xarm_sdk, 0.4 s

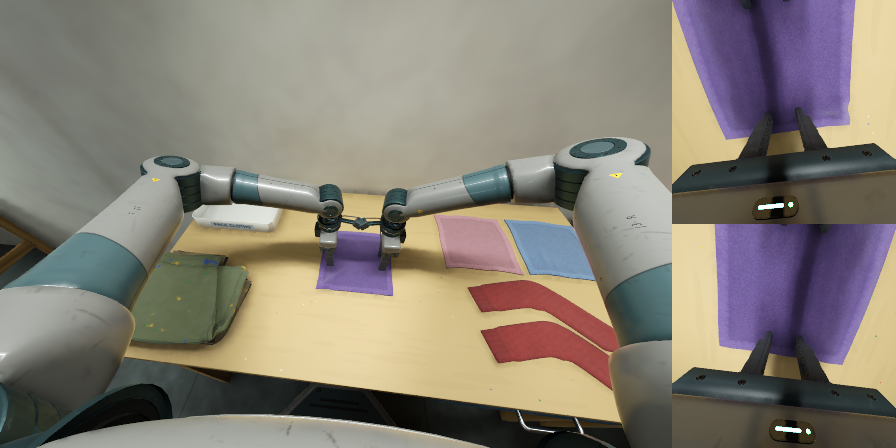R 563 -113 816, 0 0 -100, 100 0 0, 43. L 565 63 816, 0 0 -100, -100 0 0, 43. Base. Head 5 48. Camera 134 7 1471, 66 6 -75, 9 -100 0
right.set_servo_cartesian([563.4, -112.6, 815.7, 179.9, -0.1, 89.9])
right.set_gripper_position(284)
left.set_servo_cartesian([565.2, 62.6, 815.7, -179.8, -0.2, -90.3])
left.set_gripper_position(285)
base.move(0.0, 0.0, 0.0)
head.move(5.1, 48.0)

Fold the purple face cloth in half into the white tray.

right.set_servo_cartesian([563.4, -112.7, 812.7, 179.9, -0.1, 89.9])
right.set_gripper_position(224)
left.set_servo_cartesian([565.2, 62.5, 813.0, -179.7, -0.1, -90.3])
left.set_gripper_position(219)
